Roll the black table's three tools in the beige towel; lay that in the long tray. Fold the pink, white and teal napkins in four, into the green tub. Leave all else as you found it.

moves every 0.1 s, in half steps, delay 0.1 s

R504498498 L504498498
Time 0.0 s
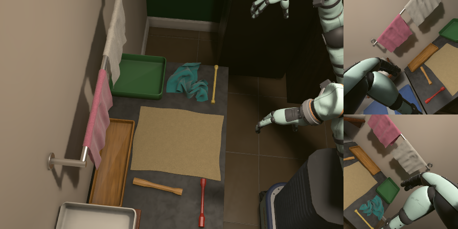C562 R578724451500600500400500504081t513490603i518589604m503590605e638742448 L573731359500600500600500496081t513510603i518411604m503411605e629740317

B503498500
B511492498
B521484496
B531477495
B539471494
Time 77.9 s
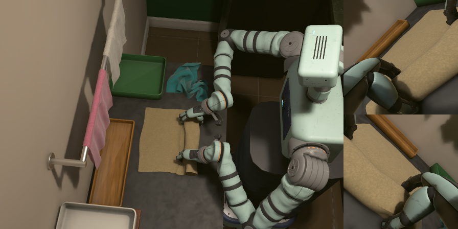C562 R526864428494599492401494509062t513501605i518575605m503576605e565819503 L521864387496599509599505490051t513497604i518434605m503434605e579847318

R513498498 L514498499 B506500500
R507498500
L504496500
hold
R503496499
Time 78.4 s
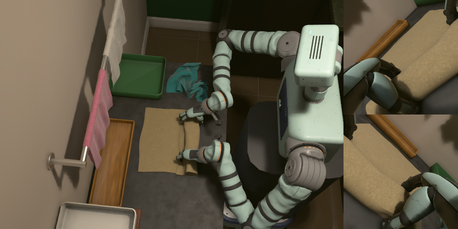C562 R526864428494599492401494509062t513501605i518575605m503576605e563820503 L522864387496599509599505490051t513497604i518434605m503434605e578848318

hold
hold
hold
hold
hold
R502496501500500496500 L502496501500500496500
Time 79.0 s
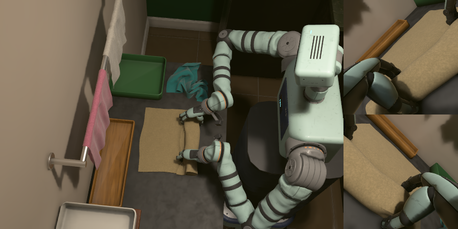C562 R526864428494599492401494509061t513502605i518575605m503576605e563820503 L522864387496599509599505490051t513497604i518434605m503434605e578848318

R500494500499500490500 L500494500499500490500
R498490499497500485500 L497492498497500485500
R496490500498500480500 L496492500498500480500
R496490500498500480500 L496490500498500480500
R497488501498500480500 L496490500498500480500
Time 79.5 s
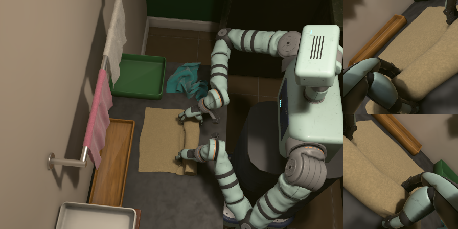C562 R525863428505599491401506509061t513502605i518575605m503576605e562817503 L521863387507599508599494490051t513497604i518434605m503434605e576848322

R497488501498500480500 L497492501498500480500
R496490500499500478500 L496492500498500480500
R496490500499500478500 L496490500499500478500
R495488501498498480500 L496490500497500477500
R495488501498500480500 L496492500496500479500
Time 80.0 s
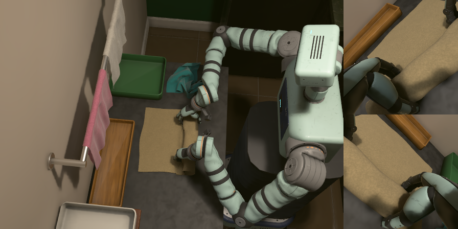C562 R524861428525596489404526509061t514502605i518575605m503576605e558813502 L520862387527596507596474490051t513497604i518434605m503434605e570847328

R495488501498500480500 L496490500498500480500
R496490500498500480500 L496490500498500480500e460470493
R496490500498500480500 L496492500498500480500e453458482
R493490500498500480500 L494492499498500480500e457460486
R493490500498500480500 L493490500499500478500e461462491
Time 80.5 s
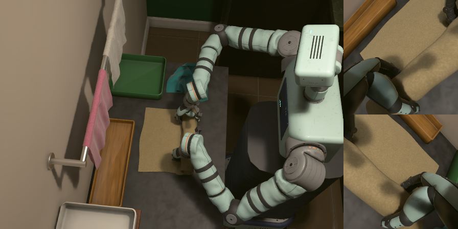C562 R523859428543589487411544509061t514502605i518575605m503576605e555809500 L519860387545589504589455491051t513497604i518434605m503434605e560840328

R495490501498500480500 L495490501499500478500e461460491
R495490501498500480500 L496490500498500480500e465464496
R495490501498500480500 L496492500498498480500
R495488501498498480500 L496492500498498480500
R495490501498500480500 L496492500498500480500
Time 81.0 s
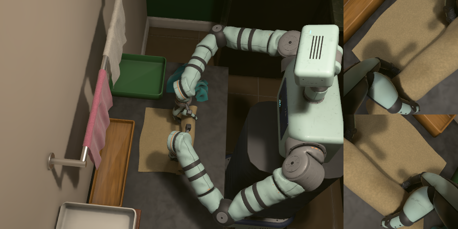C562 R521857428560579485421561508060t514503605i518575605m503576605e552806497 L518858388562578503578438492050t513497604i518434605m503434605e550830326

R495492501498500480500 L496492500498500480500t500491500
R495494501498500480500 L496494500499500478500
R495496501499500478500 L495496501499500478500
R493496500499500478500 L495498501498500480500e479472513
R493498500498500480500 L496498500499500481500m501504499
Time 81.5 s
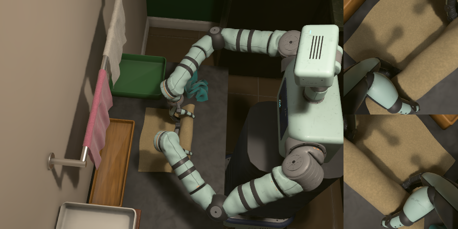C562 R520855428575565484435576506060t514503605i518575605m503576605e549804492 L516857388577564501564423494050t514496604i518434605m503434605e544823329

R495500501498500483500 L496498500498500483500
R497498501499500486500 L496498500499500486500
R499498502499500490500 L498498499499500490500
R500498500500500493500 L500498500500500493500
hold
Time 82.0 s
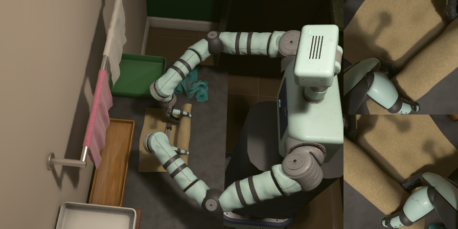C562 R518855428584552483448586505059t514503605i518575605m503576605e547803487 L515857388586551501551414495050t514496604i518434605m504434605e541818332

R502496501
hold
hold
R502500501 L502498501
R500502500 L500500500
R500504500 L500504500
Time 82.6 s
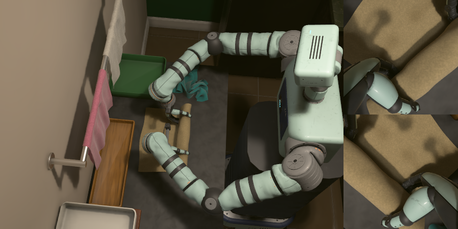C562 R518855428585550483450586505059t514503605i518575605m503576605e547803486 L515857388587550501550413495050t514496604i518434605m504434605e540818332

R499504502 L500506500
R499504502 L497504501
R500504500 L497504501
R500504500
L501502498
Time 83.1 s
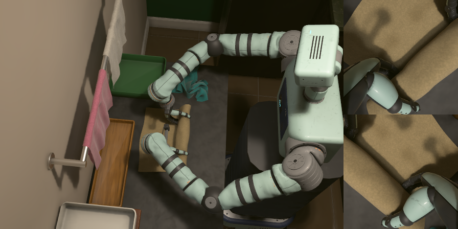C562 R517857428585550483450586505059t513503605i518575605m503576605e547804485 L514859388587550501550413495050t514497604i518434605m504435605e541819334

R500500500
hold
R500498500
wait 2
R500498500500500504500t500504500i500498500m500499500 L503500499500500504500t499491500i500502500m499500500
R500496500500500512500t500501500i500501500m500501500 L503500499500500512500t498492500i500498500m500496500
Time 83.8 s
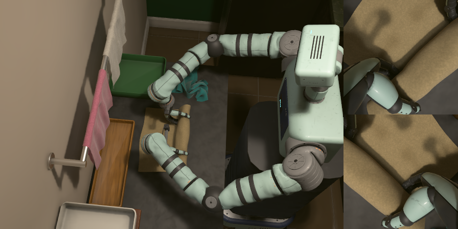C562 R517858428585550483450586505059t513503605i518574605m503575605e547805484 L514859388587550501550414495050t514498604i518435605m504436605e541819334

R499496502502500517500t500499500i500502500m500502500 L500498500502500520500t498494500i500495500m500494500
R497496501501500522500i500502500m500502500 L498498499502500524500m500494500
R493494500502500524500t499499500i500502500 L497498498504500525500t499493500i500497500m500494500
R493494500503500523500i500501500m501501500 L497496498504500525500m500494500e518526492
R493496500503500523500 L496496500502500524500t499494501
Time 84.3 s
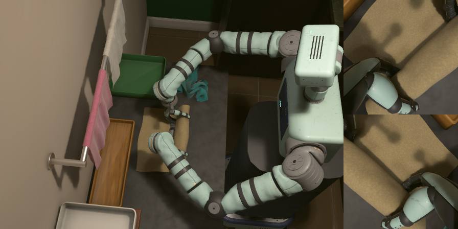C562 R515858429575565484435576506063t513501605i518577605m503577605e548805489 L513860388576565502565425493051t513494604i518430605m503432605e544823330

R490498501502500524500 L493496500502500524500
R487496502501500526500t500505500i500497500m500498500 L490494501502500524500m500498500
R485496503501500526500t500507500i500495500m500497500 L487492502502500524500t499496500i499502501
R483496502503500527500 L485492503503500523500t500496500i499503501m500501500
R483498502504500525500t500497500i500502500m500501500e509514505 L482492503503502523500t501493499i500506500m500504500
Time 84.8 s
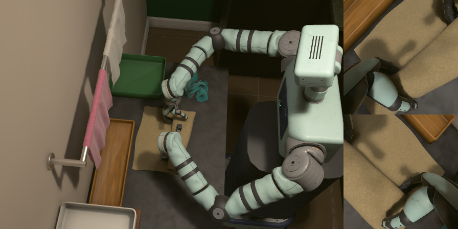C562 R511858429558580486420559507059t513504605i518575605m504576605e550805493 L509860388558581503581442492052t512491605i518427605m503427605e548828328

R483500502504500525500 L480494502502500524500
R483500502503500527500 L481496501502500524500
R483498502502500524500 L480494502504500525500i499506500e516520505
R480498502502500524500 L480496502504500525500t501495500
R480498502503500523500 L482496503503500523500t501496500m500501500
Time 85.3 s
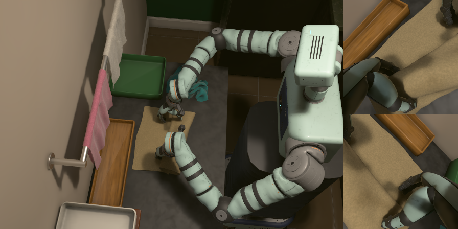C562 R504859429537592488408538509063t512502605i518577605m504577605e552808495 L502859389539592505592462491048t512490604i518428605m503430605e551832328

R483498502502500520500 L482498503502500520500t501497500i500505500
R485498503502500517500 L483496502501500519500t501498500i500504500
R485496503501500514500 L484496500501500514500m500499500
R490496501500500512500 L488498500501498510500t501498500i499503500
R496498500500500507500 L495498501500498507500t501498500
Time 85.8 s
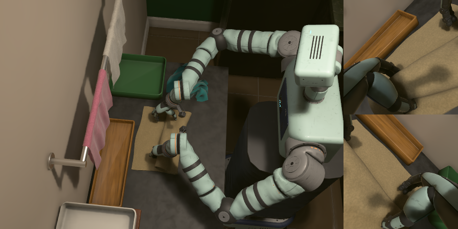C562 R498859430520598490403521509063t512502605i518577605m504577605e553810496 L496859389522597507597479490049t511491604i518428606m503431605e553834328

R497498501 L499496502501500505500
L500496500501500503500t501496500i500504500
R503496499499500502500 Lm500501500
Lt501495500i500505500
hold
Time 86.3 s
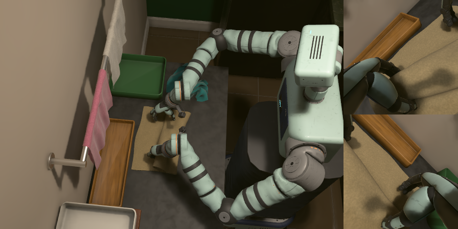C562 R497859430516598490402517509063t512502605i518577605m504577605e554810496 L495859389518598507598483490050t511492604i518428606m503430605e554834328

R503494499t500496500i500504500m500504500 L504496500i499504500
R503486499501500503500t500491499i500507500m500509500 L507488500499500502500t501500501i499500500m500496500
R505474499 L508476498500500504500t501509501i500492500m500489500
R509462501499500506500t500495500i500505500 L515462495503500506500t501515500i500488500m500484500
R513454501498500508500 L519456491505500507500t501514499
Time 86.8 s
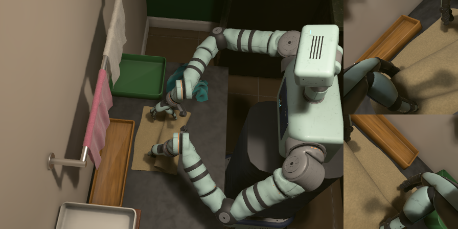C562 R497855430514598490402515509078t512494604i518584605m504585605e553809497 L496856389516598507598485490060t512496605i518424606m503424605e554834327

R519452507496502507500 L519454488506500506500t501508499i500493500
R523456511494502506500 L518454485507498504500
R528460516493500508500 L520456482509498505500
R531464518493500508500 L524460479509500505500
R536468521493500505500 L526466476509500505500
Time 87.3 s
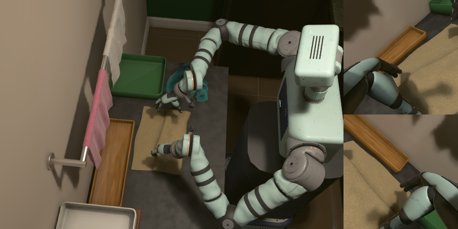C562 R503844433506599484401508509080t512493604i518586605m504586605e556805504 L501844385510598515599492490079t513507604i518416606m503415605e555833321

R537472524493500505500 L529472475509500505500
R539478525493500508500 L530478473507500504500
R539484528495500509500 L530482473506500506500
R538488527495500504500 L528488477506500506500
R532492521495500504500 L523492481505500503500
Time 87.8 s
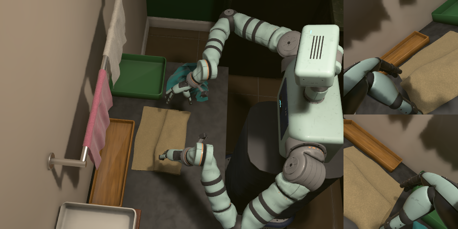C562 R513838440499598478400501509080t512493604i518586605m504586605e564803515 L508838378504598522599498490079t513507604i518416606m503415605e561834313

R523494516 L516496484503500502500
R516496512499500502500 L512496488
R510498506 L507498495502500501500
hold
hold
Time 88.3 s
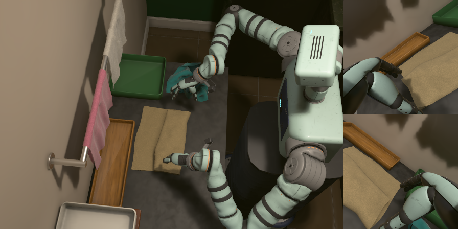C562 R517838443497597476400499509080t512493604i518586605m504586605e570803521 L511838375502597524600500490079t513507604i518416606m503415605e566835308

hold
R489498498t500506500i500496500m500494500 L491498504498500499500t500494500i500502499m500506500
R479498497503502499500t500512500i500491500m500489500 L477498507496500500500t500488500i500508499m500511500
R467500497505502499500t500512500i500490500m500488500 L465500512495500501500t500488500m500512500
R459502495507502500500t500511500i500490500m500488500 L459504515495500501500t500490500i500505499m500512500e475498531
R457506494507502500500t500512500i500490500m500488500 L456506516493500500500t499489500i500507499m500512500
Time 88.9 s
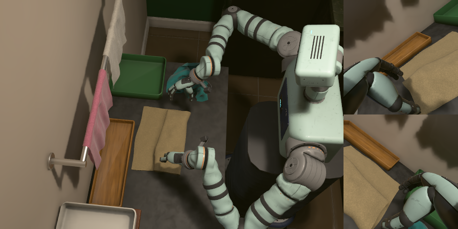C562 R513838442498598478400500510061t513503605i518577606m504576605e567803518 L506838377503598522599500490061t513497605i518424606m503424605e563834311

R457506494507502500500t500513500i500490500m500488500 L456506516492498502500t500488500i500511500m500512500
R459508495509502501500i500490500m500495500 L458508517492498502500t500490500i500511500m500505500
R459510495508502502500t500503500i500495500m500495500 L458510517492500502500t500497500i500510500m500505500
R458512492506502501500t500499500i500499500m500499500 L458512517494500503500t500497500i500505500
R458512492507500500500t501504499i500496499m500496499 L458514517494500503500i500502500m500502500
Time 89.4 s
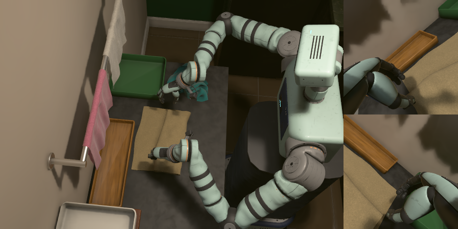C562 R500841441498599485401500512033t512517605i518563606m504563605e560804511 L493842381502599514600499490034t513484605i518436606m503437605e555832319

R458514492509502501500t500502500i500497500m500498500 L459514518492500502500t500492498i500504499m500503499
R459516490508502502500t500505499i500495499 L459516518492498502500t500498500i500502500m500501500
R460518488508502502500t500499500i500499500m500501500 L461518519494498503500i500501500
R462520489508502502500t500499500m499500500 L463518520493500505500t500503500m500499500
R464522490508500502500 L464522518493498505500
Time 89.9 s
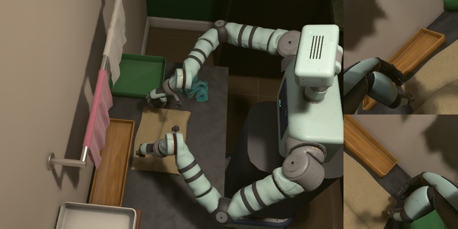C562 R488846439499600493401500513027t513520604i518559605m504560605e554805501 L481847386501600507600499491027t513480604i518441605m503441605e549829327

R467526490506500501500 L468528516494498503500t500501500
R473534491506502501500 L475534511494500503500
R482540494506502501500 L483540509495500504500
R492540498 L491538504
R498534499 L497534501499498502500
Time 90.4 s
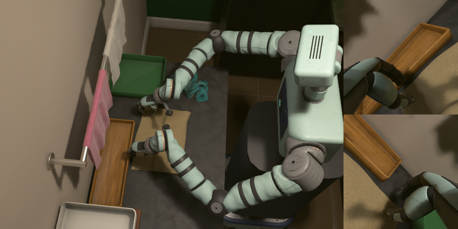C562 R479856437499600500401499514029t513519604i518560605m503560605e551808492 L473856390499600501600501492029t513482604i518440605m503440605e547828334

R500524500501500503500 L502526501
R502518501 L503518499
R503516499 L503514499
R503514499 L503514499
R503510499 L502512501m500499501
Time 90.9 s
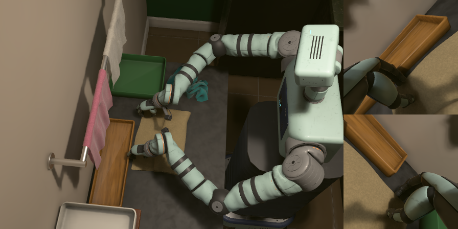C562 R479863437498600500401498514029t513519604i518560605m503560605e552812490 L472864390498600500600502493029t513482604i518440605m503441605e548830335

R502508501 L500508500
hold
Rm501500500 L501506498i500499500m500498501
R500502500
Ri500501500
hold
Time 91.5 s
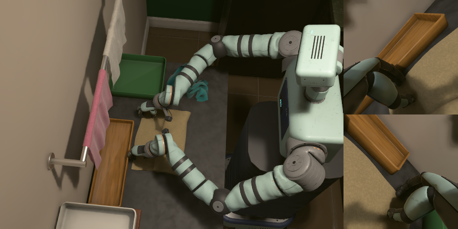C562 R479865436498600500401498514029t513519604i518560605m504560605e552813489 L472865390498600500600502493029t512481604i518440605m503441605e548830335

Rt500503500i500496500m500497500 Lt500496500i500503500m500503500
Rt500504500m500496500 Lt500495500i500504500m500505500
Ri500495500m500496500 Li500505500
Rt500504500i500495500m500496500 Lt500495500i500505500m500505500
Rt500504500i500495500m500496500 Lt500495500i500505500m500505500
Rt500504500i500495500m500496500 Lt500494500i500505500
Rt500504500i500494500m500496500 Lt500499500i500505500m500504500
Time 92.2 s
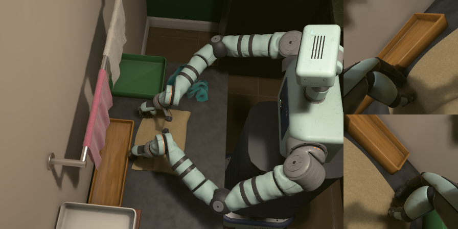C562 R479865436498600500401498514019t513522604i518554605m504555605e552813489 L472865390498600500600502493020t512479605i518446605m503447605e548830335

Rt500504500i500494500m500496500 Li500505500m500504500
Rt500505500i500494500m500496500 Li500505500m500504500
Rt500505500i500494500m500496500 Li500506500m500504501
Rt500505500i500493499m500496500 Li500506500m500504501
Rt500506499i500493498m500496500 Li500506499m500505500
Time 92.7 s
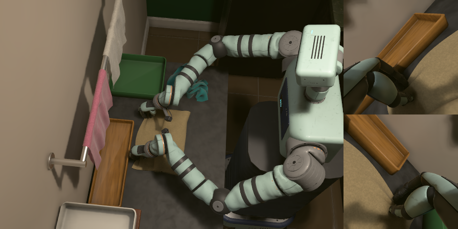C562 R479865436498600500401498514009t513526605i518546606m504549605e552813489 L472865390498600500600502493014t512479605i518453606m503453605e548830335

Rt500507499i500493498m500496500 Li500507499m500505500
Rt500502499m500495500 Li500506498m500505500
Rm500495500 Lm500505500
Rm500495500 Lt501490498m500501499
Ri499498500m500494500 Lt502483496i499504498m500502498
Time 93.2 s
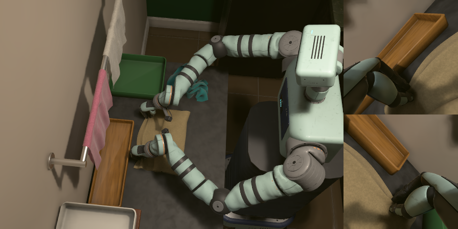C562 R479865436498600500401498514003t513527605i518541605m504543606e552813489 L472865390498600500600502493005t512479605i517463604m503461605e548830335

Rt501508498i499495498m500499498 Lt502477494i499507497m500503498
Rt501514496i499491496m500497497 Lt502479494
Rt502520493i498488494m500496496
Ri498489495 Lt502480494i500509496m501504499
Rm500496498
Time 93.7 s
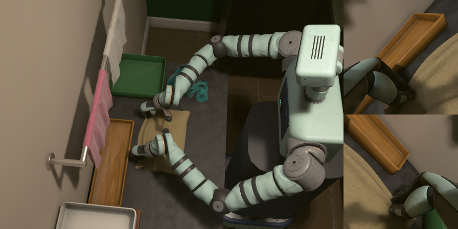C562 R479865436498600500401498514000t513527605i519539604m504541604e552813489 L472865390499600500600501493001t512476605i516462604m503462604e548830335

hold
Li500510495
Lt502479494m500504498
R501500503 L501504498
R502494501 L503498499500502500500
R502486501498498499500 L504490498501502498500t502480493
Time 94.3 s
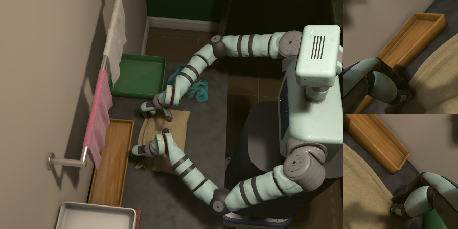C562 R479865436498600500401498514000t512528604i518540605m503541604e552813489 L472865390499600500600501493000t512474605i517461604m503463604e548830335

R506478501e497484510 L508482498501502498500
R513472498498498499500 L513472498503504499500
R515470497498496499500 L517470498
R515472497 L518472497
R517474498 L518474497
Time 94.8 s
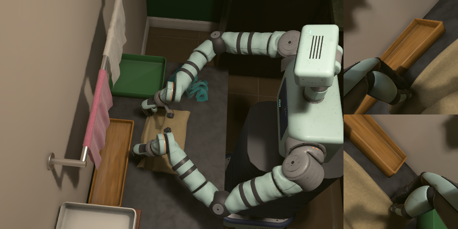C562 R481859436499600499401499511000t512528604i518540605m503541604e552810492 L475860390500600502600501490000t512474605i517461604m503463605e549830333

R517476498499500497500 L517476498
R519478499 L520478498
R522480499500500500500 L523478497
R524480498 L523478497
R524480498 L524480498
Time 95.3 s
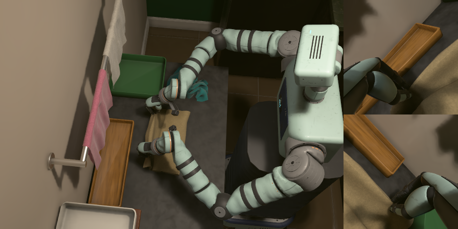C562 R486854436499600498401499511000t512528604i518540605m503541604e552808495 L480854389500600502600501490000t512474605i517461604m503463605e550831331

R525482496 L524482498
R525484496 L525484496
R524482498 L525484496
R524482498 L524482498e500498493
R524482498 L524480498
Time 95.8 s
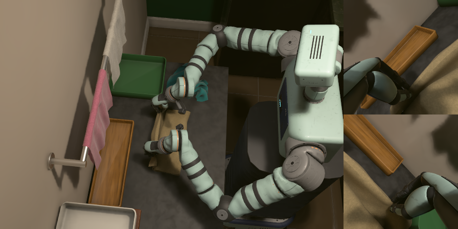C562 R492849435499600498401499511000t512528604i518540605m503541604e553807498 L486850388500600502600501490000t512474605i517461604m503463605e552832329

R524480498 L523480497
R523478497 L523480497
R523480497 L523478497
R523480497 L523478497
R523478497 L522478499
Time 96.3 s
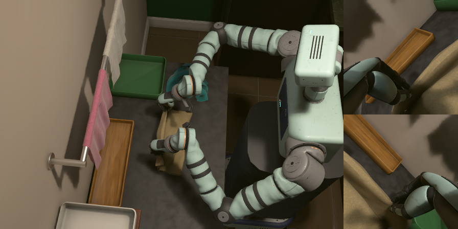C562 R498845434499600498401499511000t512528604i518540605m503541604e554805500 L492845388500600502600501490000t512474605i517461604m503463605e552833328

R522476499 L520478498
R520478498 L520478498
R517480498 L520480498
R514482499 L515482497
R513484498 L510484499
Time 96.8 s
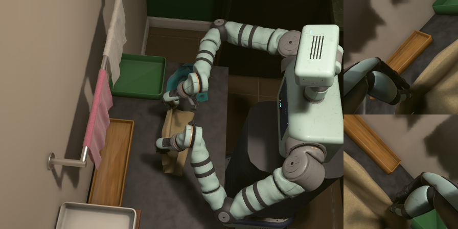C562 R503839434499600498401499511000t512528604i518540605m503541604e554803502 L497840387500600502600501490000t512474605i517461604m503463605e553833328

R510490499 L507488500
R505494499
hold
R502496501
hold
R503496499 L504496500
R507492500 L507492500
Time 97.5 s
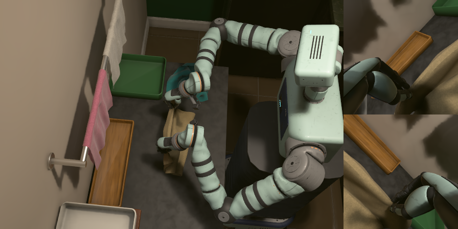C562 R504838434499600498401499511000t512528604i518540605m503541604e553802502 L498838387500600502600500490000t512474605i517461604m503463605e553833328

R512488500 L511488497
R514486499 L515484497
R517484498 L517482498
R520482498 L519482499
R520482498 L518482497
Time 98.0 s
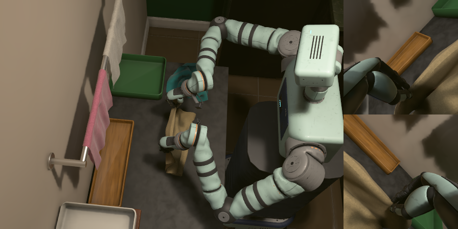C562 R507836433499600498401499511000t512528604i518540605m503541604e553800503 L501836387500600502600501490000t512474605i517461604m503463605e553833328

R517480498 L518482497
R517480498 L517480498
R518482497 L519480499e489486491
R517482498 L519482499e486480485
R517484498 L515484497e487478483
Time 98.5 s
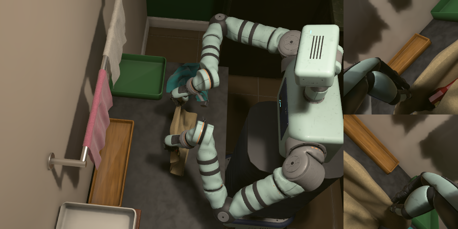C562 R511831433499600498401499511000t512528604i518540605m503541604e553797503 L505831386499600502600501490000t512474605i517461604m503463605e551832327

R514486499 L513484498499500497500e489478484
R510488499 L512488500e489478484
R507490500 L510492499e492484486
L505494499e497494494
Le499498497
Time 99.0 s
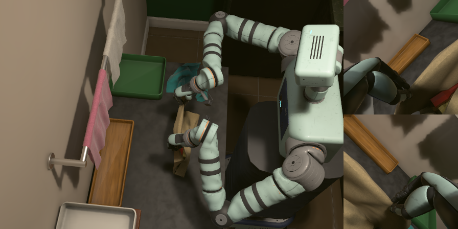C562 R514828433499600498401499511000t512528604i518540605m503541604e552794504 L508829386500600502600500490000t512474605i517461604m503463605e548826323

hold
hold
hold
hold
hold
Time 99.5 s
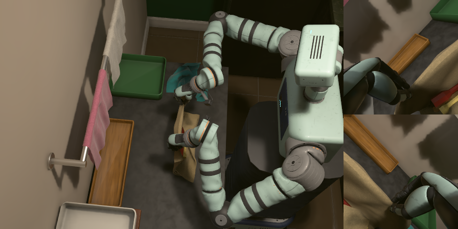C562 R514828433499600498401499511000t512528604i518540605m503541604e552794504 L508829386501600502600499490000t512474605i517461604m503463605e548825323

hold
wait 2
R503494499e499488502 L503494499e496488491
R504482500e501456503 L504480500e485434463
R504464500e505426503 L504462500501502503500e479384446
R504452500e506414501 L504450498e484366451
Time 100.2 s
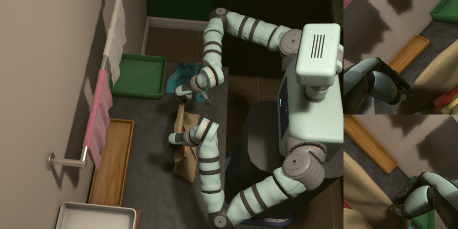C562 R514826433499600498401499511000t512528604i518540605m503541604e552789504 L508826386500600501600500490000t512474605i517461604m503463605e546819319

R505450499e507420500 L504450498e491374464
R503456499e508430498 L503456499501500498500e495388476
R500472500e508446498 L500470500e502410485
R499488502e505468499 L500488500501500498500e502440489
Re502488501 L500498500e499472495
